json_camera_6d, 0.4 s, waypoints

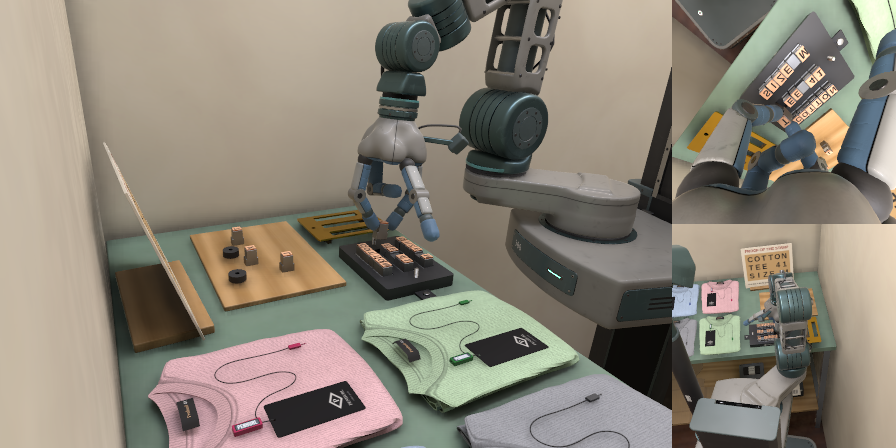R 74 -7 777, -11 96 26, -90 2 -44, 13, tips 0 -16 158, 126 0 136, 0 16 157, 23 0 98. Base. Camera 353, 2 -93 -37
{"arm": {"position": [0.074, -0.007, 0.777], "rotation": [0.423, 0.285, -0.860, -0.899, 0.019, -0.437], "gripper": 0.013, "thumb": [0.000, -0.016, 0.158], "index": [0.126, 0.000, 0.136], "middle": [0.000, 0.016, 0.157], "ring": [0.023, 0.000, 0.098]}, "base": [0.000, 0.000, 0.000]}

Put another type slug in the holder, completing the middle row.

{"arm": {"position": [0.076, 0.009, 0.780], "rotation": [0.432, 0.286, -0.855, -0.895, 0.018, -0.446], "gripper": 0.000, "thumb": [0.000, -0.013, 0.156], "index": [0.126, 0.000, 0.136], "middle": [0.000, 0.012, 0.155], "ring": [0.023, 0.000, 0.098]}, "base": [0.000, 0.000, 0.000]}
